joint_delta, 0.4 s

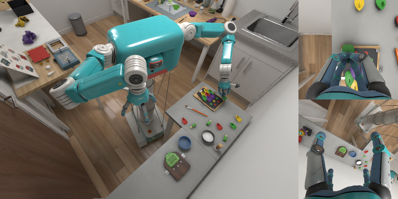R joints 91 60 -49 102 109 -115 -23, 410 -232 438, 0 0 -100, 0 100 0, 126, tips 0 -73 123, 72 0 123, 0 72 123, -72 0 123. L joints 21 83 -45 119 -131 59 22, 404 449 87, 40 10 -91, 80 -52 29, 4, tips 0 8 123, 6 0 123, 0 -10 124, -9 0 124. Torso joints 559. Base. Camera 703 -340 965, -49 26 -83, 46 89 1

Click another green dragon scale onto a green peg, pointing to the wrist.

R500500500500500500500500 L435507494565420493563496t500498498i496500497m500507497r508500497 B500500500
